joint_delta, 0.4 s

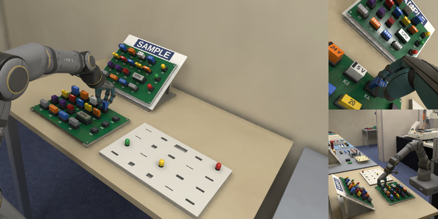R joints -23 26 -4 86 -20 36 39, 586 156 36, 0 3 -100, 99 -10 0, 10, tips 13 26 105, 21 47 106, 5 49 105. Torso joints 428. Base. Camera -52 -471 581, 74 43 -52, 57 -81 14

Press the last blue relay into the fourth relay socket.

R497509495513494482509490t503520493i497488495m500493497 B500500500
